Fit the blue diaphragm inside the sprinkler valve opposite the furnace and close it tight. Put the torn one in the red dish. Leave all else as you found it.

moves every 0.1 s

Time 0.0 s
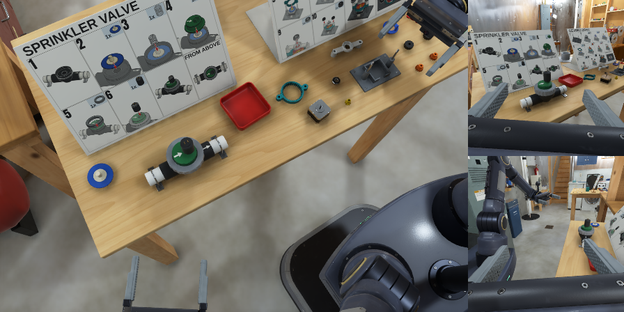C570 R582667366431514429428496570110e671626354 L469682269504507600599512495110e524627221

R501499499 L501499499
B501504500
B504513500
R500500499 B509526500
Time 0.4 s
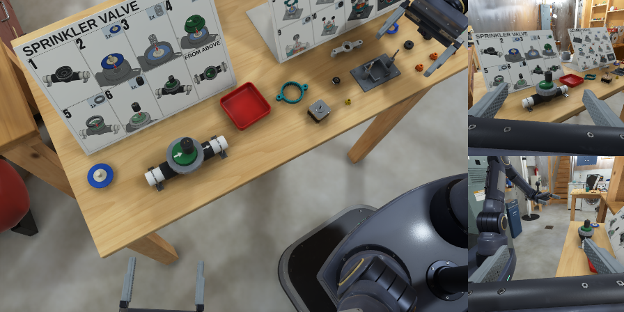C570 R579667365431514429428496570110e668626354 L466682268504507600599512495110e522627220

L498501499 B513539500
B516551500
B518558500
B520561500
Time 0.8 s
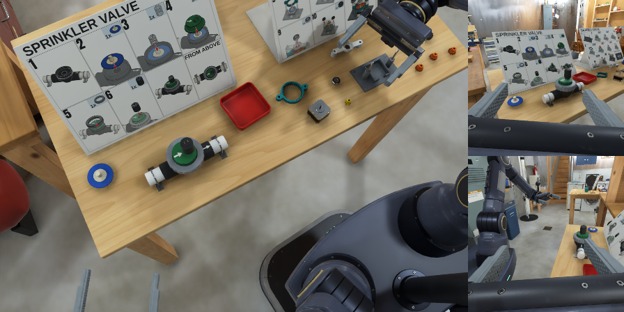C570 R558667359431514429428496570110e649626349 L444682262504507600599512495110e503627215

B520562500
B519560500
B517553500
B514544500
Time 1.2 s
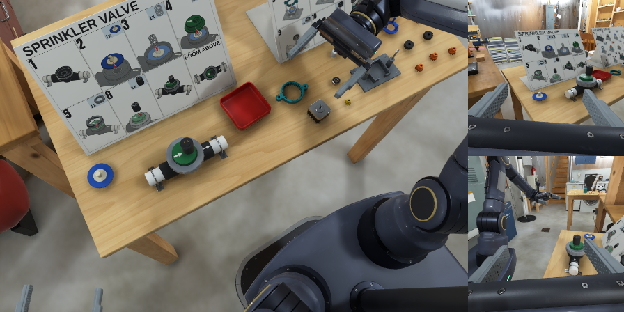C570 R533667353431514429428496570110e625626342 L420682256504507600599511495110e479627209

B510532501
B506519501
hold
hold
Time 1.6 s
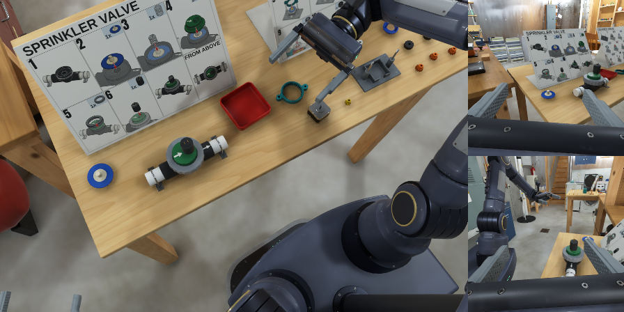C570 R527667351431514429428496569110e615626340 L413682254504507600599512495110e470626207

hold
hold
hold
hold
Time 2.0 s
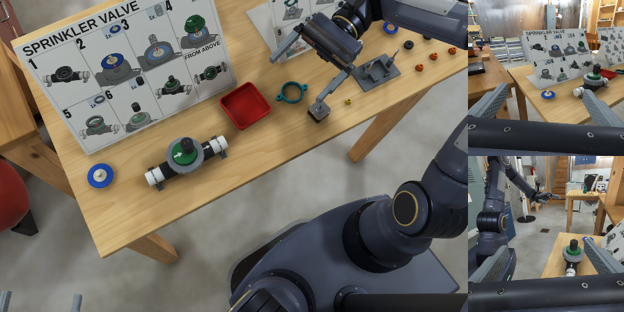C570 R527667351431514429428496569110e615626340 L413682254504507600599512496110e469627206

hold
R494502497502501497500
R486505493505502494500
R478508489508502490500
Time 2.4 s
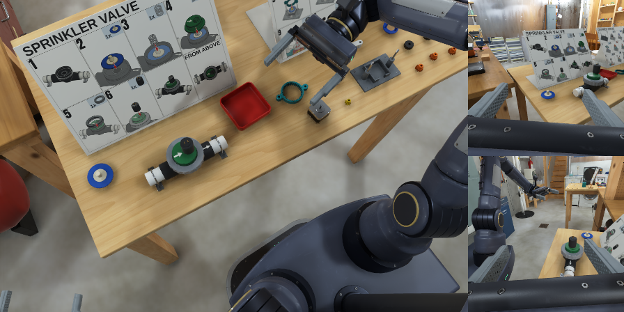C570 R523669350431521431429497570110e614625339 L414682254504507600599512496110e469627206

R472511488510503487500
R469512487511504486500
R469512487511504485500
R469512487511504485500
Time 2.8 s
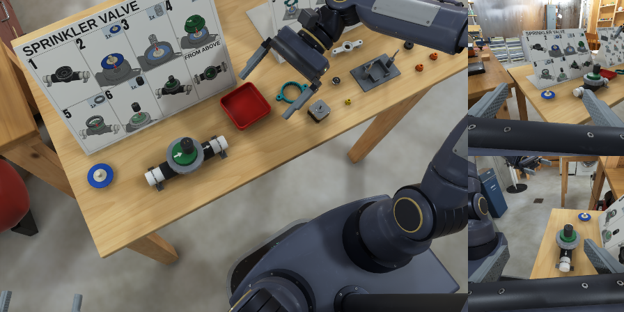C570 R510674344435545439432501573110e609622337 L414682254504507600599512496110e469627206

R469512487511504485500
R469512487511504486500
R469512487511504485500
R470512488511504485500
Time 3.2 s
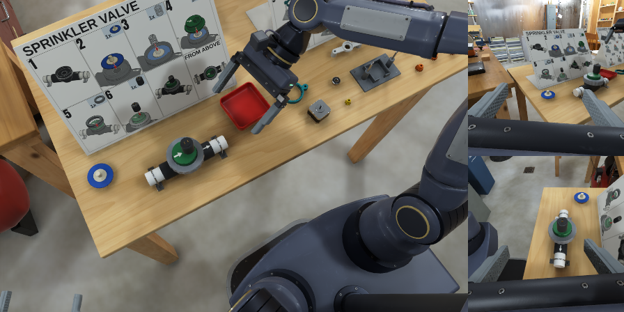C570 R496679339444567451436504577110e600621337 L414682254504507600599512496110e469627206

R470511487512504486500
R470511487512504486500
R471511488511504486500
R473512489511504485500
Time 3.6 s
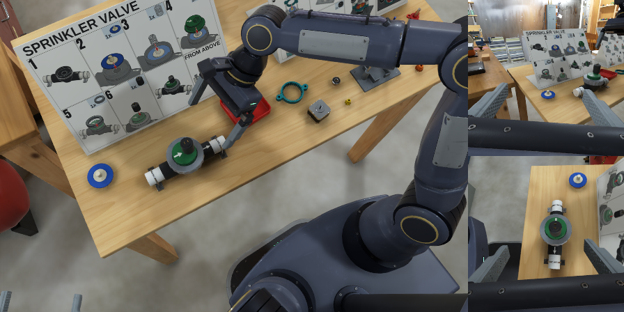C570 R483684335458584465441504581110e585620335 L413682254504507600599512496110e469627206

R475513489511504485500
R478516490511504485500
R481518492511504486500
R485521494511504486500
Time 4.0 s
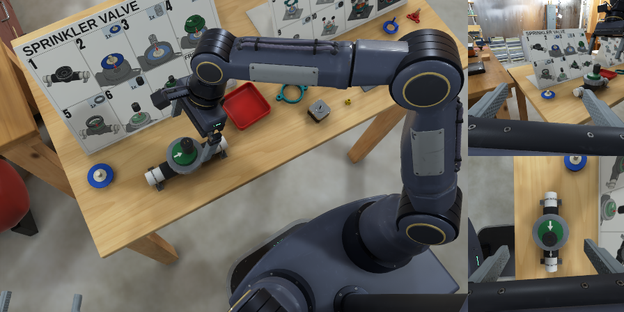C570 R474691331476595481447503585110e566622329 L414682254504507600599512496110e470626206

R488524495511504486500
R493526497511503486500
R496526498510503487500
R499522499508503490500
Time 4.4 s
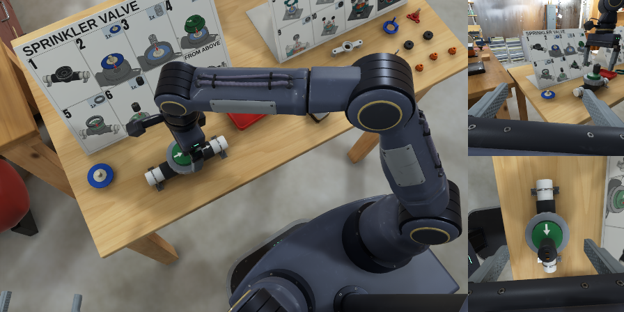C570 R470702330495600496452501587110e551627323 L413682254504507600599512496110e470626206

R500517500506502492500
R501508500
R501503499501500499500
hold
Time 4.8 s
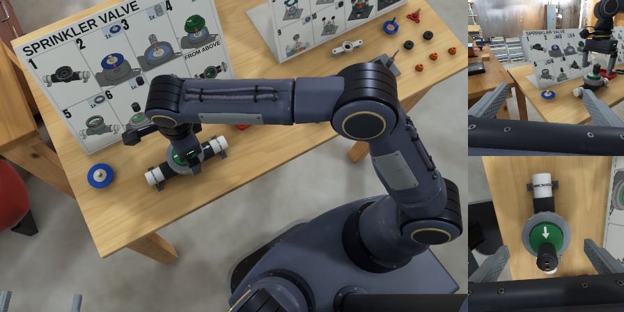C570 R470706330500600500453500588110e546630321 L414682254504507600599512496110e470626207

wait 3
R502499500
hold
R502499499
R502499499
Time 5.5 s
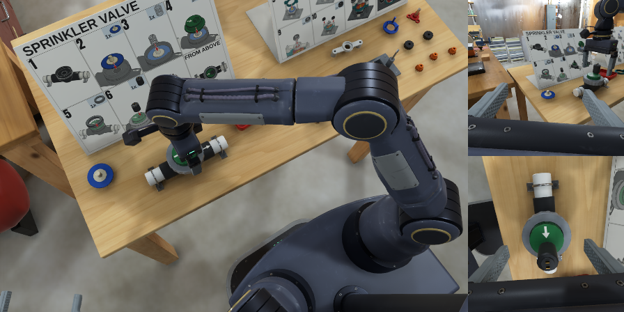C570 R470706330500600500453500588110e546630320 L414682254504507600599512496110e470626206

hold
hold
R500506500500500500488
R499514500
R499521499e493508505
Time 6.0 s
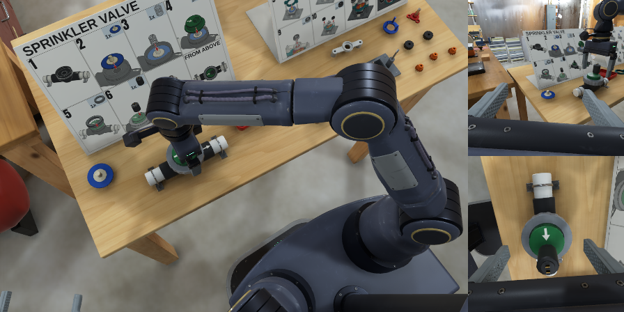C570 R470709330500600500452500588102e545630321 L414682254504507600599512496110e470626206

R500522499
R501521500
R502516500
R501508500
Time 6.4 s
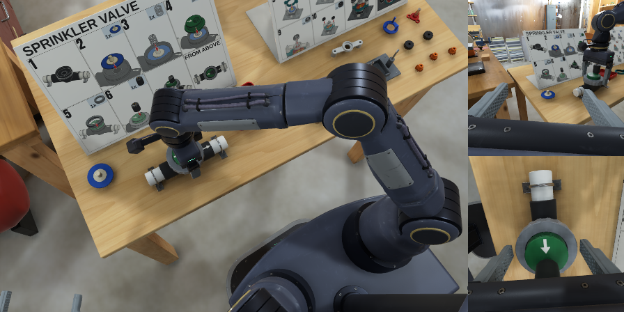C570 R469716330500600500452500588098e544633322 L413682254504507600599512496110e470626207

hold
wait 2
R502499500500500500460
R502499500500500500460
R501499499500500500460
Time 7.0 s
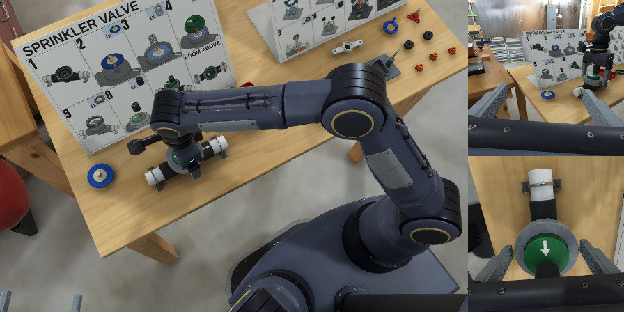C570 R470718330500600500453500588098e543633322 L414682254504507600599512496110e470626207

R501499499
R501499499500500500460
R502499499500500500490
R502499499500496500490
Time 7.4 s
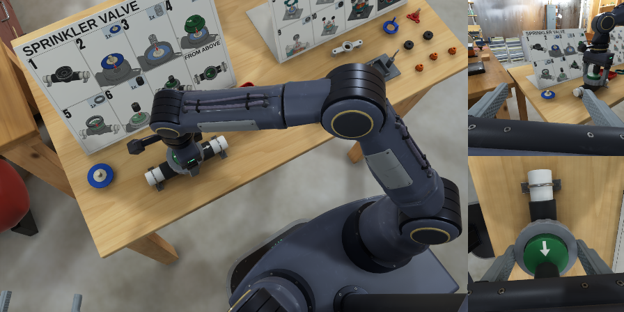C570 R469718330500600500452500588085e543633322 L413682254504507600599512496110e470626207

R502499499500478500490
R502499499500458500500
R502499499500447500500
R502499499500445500500
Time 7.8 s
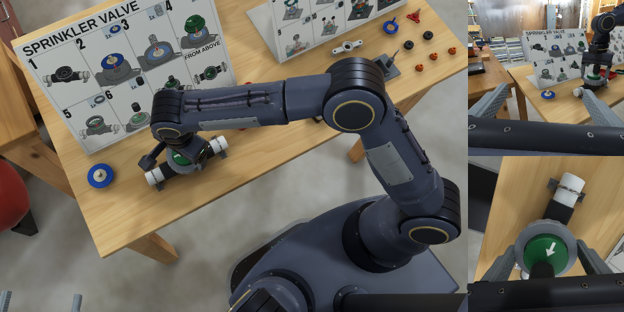C570 R469718330500600500417500556085e544634325 L413682254504507600599512496110e470626207

R502499499500445500500e502508516
R502499499500444500500
R502499499500444500500
R502499499500444500500
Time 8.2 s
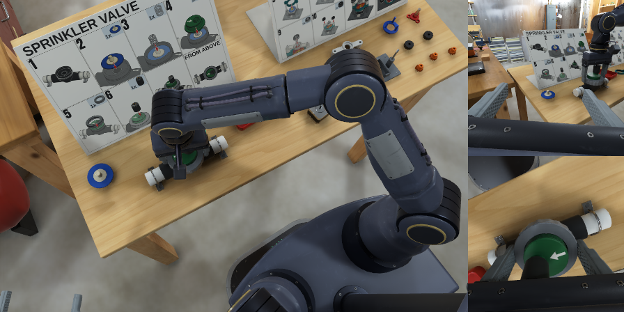C570 R469717330500600500404500471085e545637331 L413682254504507600599512496110e470626207

R502499499500446500500
R502499499500445500500
R502499499500445500500e500510514
R502499499500445499500
